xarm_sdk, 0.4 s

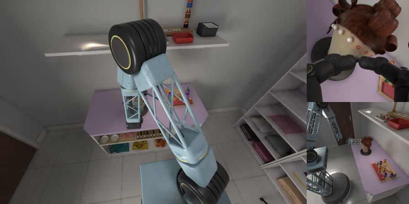R 648 244 243, 91 -1 -40, 24 -78 57, 4, tips 0 -15 158, 30 97 176, 0 12 160, -30 94 176. Base. Camera 18 192 939, 66 -10 -74, -15 -99 0
arm.set_servo_cartesian([648.1, 243.7, 242.6, 125.3, -45.5, 62.2])
arm.set_gripper_position(21)
arm.move_thumb(0.0, -15.3, 158.1)
arm.move_index(30.3, 96.7, 175.8)
arm.move_middle(0.0, 11.6, 159.5)
arm.move_ring(-30.3, 94.2, 176.2)
base.move(0.0, 0.0, 0.0)

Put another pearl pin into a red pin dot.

arm.set_servo_cartesian([650.3, 243.6, 241.9, 125.4, -45.6, 62.2])
arm.set_gripper_position(0)
arm.move_thumb(0.0, -9.4, 154.3)
arm.move_index(30.3, 96.3, 176.0)
arm.move_middle(0.0, 3.6, 154.9)
